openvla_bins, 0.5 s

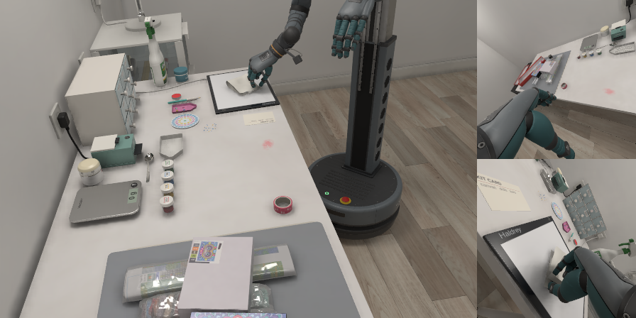R 73 -286 1588, -13 61 78, -92 22 -32, 6, tips 15 32 124, 16 62 125, 6 44 74, -10 40 66, -22 39 59. L 285 -301 1092, 9 81 58, 61 -50 61, 96, tips 15 12 123, 21 -106 124, 4 -106 125, -13 -107 122, -28 -104 102. Camera 1459, -9 -81 -58

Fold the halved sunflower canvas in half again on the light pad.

130 128 128 135 135 115 17 128 128 128 128 128 128 128 128 128 128 128 128 128 128 128 128 128 128 128 128 128 255 128 128 128 128 128 128 128 128 128 128 128 128 128 128 128
